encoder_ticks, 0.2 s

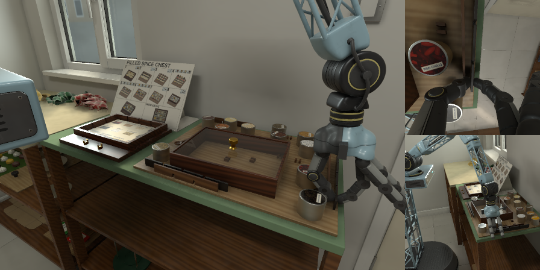R joints 19 55 -20 98 25 26 27, 635 -407 40, 2 -12 -99, 19 -97 12, 0, tips 0 -14 176, 30 124 158, 0 9 178, -30 124 158. Torso joints 577. Base. Camera 94 -457 381, 69 60 -40, 66 -76 0
2263,2678,1826,3169,2333,2340,2351,0,0,-14,176,30,124,158,0,9,178,-30,124,158,577,0,0,2048

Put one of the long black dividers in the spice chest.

2258,2663,1819,3173,2328,2351,2353,0,0,15,159,30,114,166,0,-34,148,-30,114,166,577,0,0,2048
